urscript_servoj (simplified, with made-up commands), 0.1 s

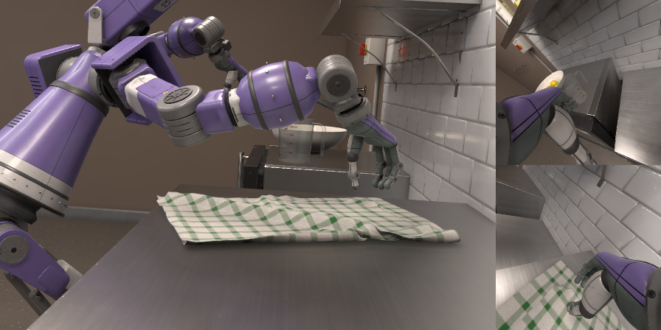R joints -22 70 84 64 88 -79 -35, 282 -729 962, 1 0 -100, 98 -22 1, 37, tips 15 21 124, 21 73 126, 4 73 125, -12 73 122. L joints 141 8 -82 101 74 -99 91, 475 -96 1074, 0 0 -100, -100 0 0, 96, tips 15 12 123, 21 -106 124, 4 -106 125, -13 -107 122. Torso joints 356. Camera -613 -1390 1144, 66 74 -15, 75 -66 6
right: servoj([-0.3820, 1.2205, 1.4692, 1.1219, 1.5292, -1.3844, -0.6110])
right: rq_move(157)
right: set_thumb([0.015, 0.021, 0.124])
right: set_index([0.021, 0.073, 0.126])
right: set_middle([0.004, 0.073, 0.125])
right: set_ring([-0.012, 0.073, 0.122])
left: servoj([2.4549, 0.1330, -1.4266, 1.7622, 1.2832, -1.7245, 1.5856])
left: rq_move(0)
left: set_thumb([0.015, 0.012, 0.123])
left: set_index([0.021, -0.106, 0.124])
left: set_middle([0.004, -0.106, 0.125])
left: set_ring([-0.013, -0.107, 0.122])
set_torso([0.356])

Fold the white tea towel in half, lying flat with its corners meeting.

right: servoj([-0.3494, 1.2497, 1.4071, 1.0962, 1.6176, -1.4056, -0.7434])
right: rq_move(155)
right: set_middle([0.004, 0.073, 0.126])
left: servoj([2.4550, 0.1335, -1.4262, 1.7633, 1.2836, -1.7248, 1.5862])
